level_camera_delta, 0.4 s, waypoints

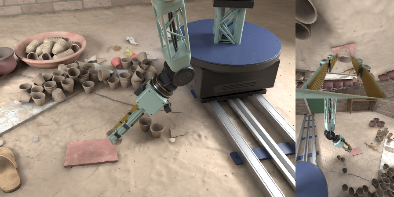R -116 823 950, -65 75 -7, -13 -21 -97, 66. Base. Camera 920, 0 58 82, 100 0 0

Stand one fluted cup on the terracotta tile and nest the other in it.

R457513495519473515494 B500500500
